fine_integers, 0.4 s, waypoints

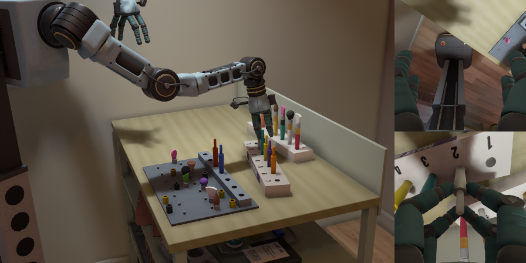R 550 -513 91, 10 -17 -98, 88 48 0, 11, tips 19 -14 130, 19 14 130, -19 6 131, -19 -5 131. L 406 -70 390, 0 0 -100, 0 -100 0, 112, tips 19 66 131, 19 -66 131, -19 -66 131, -19 66 131. Base. Camera -635 -1209 610, 72 60 -35, 62 -78 -5
54967,-51297,9113,15168,25525,-1440,1109,1857,-1360,13047,1857,1369,13049,-1857,624,13106,-1857,-509,13095,40573,-6967,38968,-31403,-13,27,11170,1857,6610,13104,1857,-6606,13105,-1857,-6606,13105,-1857,6614,13102,0,0,0

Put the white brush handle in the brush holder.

54946,-51319,9013,15171,25526,-1444,1778,1857,-1824,13044,1857,1800,13037,-1857,1084,13116,-1857,-957,13110,40593,-6976,38967,-31412,-21,19,11170,1857,6610,13104,1857,-6606,13105,-1857,-6606,13105,-1857,6614,13101,-24,25,-1
